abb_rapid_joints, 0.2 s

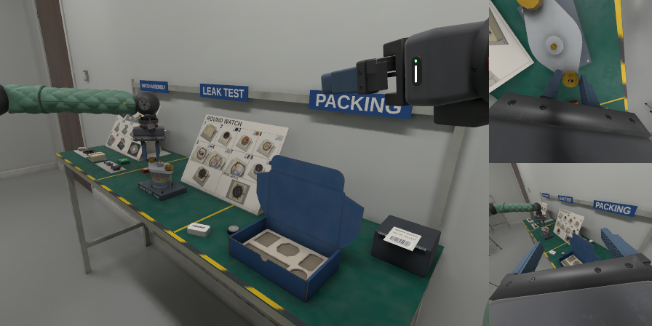R joints 28 35 34 125 -79 89 -22, 581 -452 436, 58 81 -11, 81 -56 15, 110. L joints 90 63 -92 104 -91 88 -85, 760 407 117, -1 0 -100, -81 59 1, 35. Torso joints 600. Base. Camera 255 -556 438, 69 65 -31, 69 -73 1
T_ROB_R: MoveAbsJ [28.4,35.3,33.9,125.0,-78.7,89.3,-22.1], vmax, fine, tool0;
T_ROB_R: g_MoveTo 110.0;
T_ROB_L: MoveAbsJ [89.6,62.5,-91.6,103.5,-90.7,88.5,-85.4], vmax, fine, tool0;
T_ROB_L: g_MoveTo 35.0;
Set_torso [600.2];
Set_base [0.0,0.0,0.0];

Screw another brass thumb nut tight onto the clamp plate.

T_ROB_R: MoveAbsJ [28.4,35.2,33.9,125.0,-78.7,89.3,-22.2], vmax, fine, tool0;
T_ROB_L: MoveAbsJ [89.8,62.5,-91.7,103.4,-90.6,88.3,-56.7], vmax, fine, tool0;
Set_base [0.1,0.0,0.0];
